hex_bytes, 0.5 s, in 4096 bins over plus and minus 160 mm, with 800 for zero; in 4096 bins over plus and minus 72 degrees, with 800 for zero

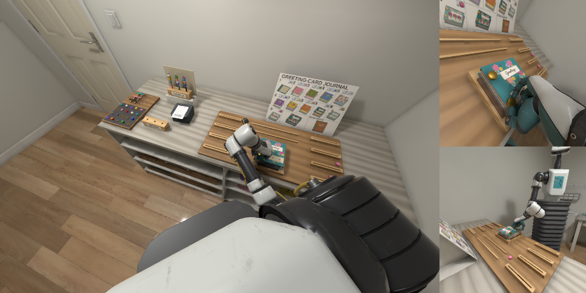R 208 651 399, 0 100 1, 100 0 8, 9, tips 16 30 106, 20 63 108, 6 44 64, -10 43 57, -21 41 52. Base. Head -25 55. Camera 733, 0 82 57, 100 0 0

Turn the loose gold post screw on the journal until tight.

8058047F58008057C3FFF7F377A8427F989385180080D7EF7F58047F2800800800800800800800800
